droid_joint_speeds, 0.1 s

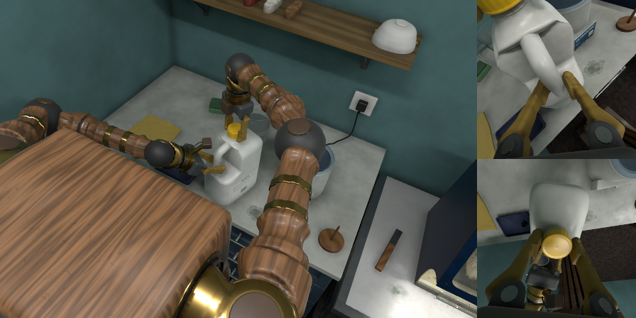R joints 95 -7 78 49 -79 -83 -100, 552 55 265, 0 -1 -100, -41 -91 1, 46. L joints 57 44 91 118 11 49 64, 487 73 165, 67 -43 -60, -54 -84 0, 23. Torso joints 615. Camera -82 -253 938, 60 27 -75, 48 -87 7

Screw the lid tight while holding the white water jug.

[0.08, -0.01, -0.14, 0.01, 0.16, 0.07, 1.91, 0.64, 0.01, 0.00, 0.00, 0.02, 0.01, 0.02, 0.00, 0.99, -0.006]
